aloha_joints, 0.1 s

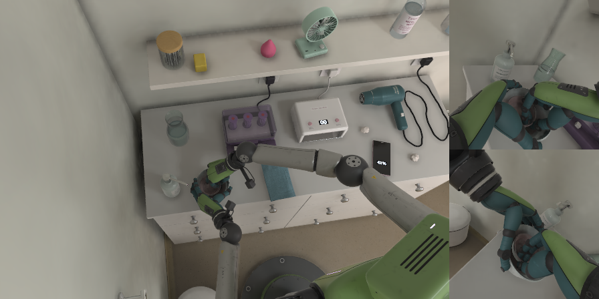R joints 69 -13 -95 43 103 -45 -45, 531 242 36, 0 1 -100, 1 100 1, 1, tips 15 36 125, 23 52 125, 6 53 124, -10 43 56, -22 42 51. L joints -11 26 -13 113 -25 -43 123, 526 264 55, 76 -43 -50, -49 -87 0, 96, tips 16 18 120, 21 -114 120, 4 -110 123, -13 -106 122, -28 -104 102. Camera 134 346 1272, 39 -12 -91, -29 -96 1
[-0.186, 0.448, -0.229, 1.981, -0.428, -0.754, 2.143, 1.00, 0.016, 0.018, 0.120, 0.021, -0.114, 0.120, 0.004, -0.110, 0.123, -0.013, -0.106, 0.122, -0.028, -0.104, 0.102, 1.210, -0.231, -1.665, 0.746, 1.790, -0.782, -0.780, 0.01, 0.015, 0.036, 0.125, 0.023, 0.052, 0.125, 0.006, 0.053, 0.124, -0.010, 0.043, 0.056, -0.022, 0.042, 0.051]

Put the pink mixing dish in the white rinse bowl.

[-0.185, 0.448, -0.230, 1.980, -0.425, -0.754, 2.144, 1.00, 0.015, 0.011, 0.121, 0.020, -0.101, 0.124, 0.004, -0.106, 0.123, -0.012, -0.104, 0.122, -0.028, -0.104, 0.102, 1.208, -0.242, -1.666, 0.728, 1.790, -0.788, -0.784, 0.00, 0.015, 0.044, 0.122, 0.023, 0.050, 0.124, 0.006, 0.050, 0.123, -0.010, 0.044, 0.055, -0.022, 0.042, 0.051]
